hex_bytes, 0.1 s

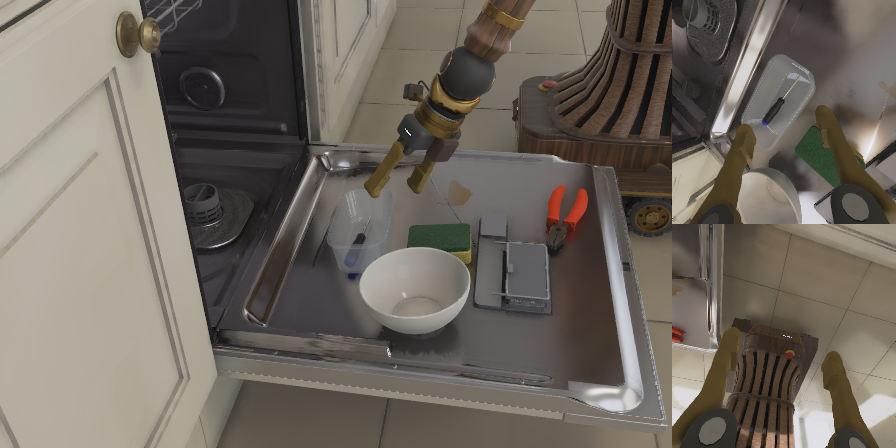R 209 360 1450, 0 100 0, 20 0 98, 100. L 62 587 929, -46 88 10, 75 33 57, 76. Camera 687, -3 58 82, 100 5 0

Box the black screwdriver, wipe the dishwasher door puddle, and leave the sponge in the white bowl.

8008008008008008000007A38257CB80D7FD7133E3
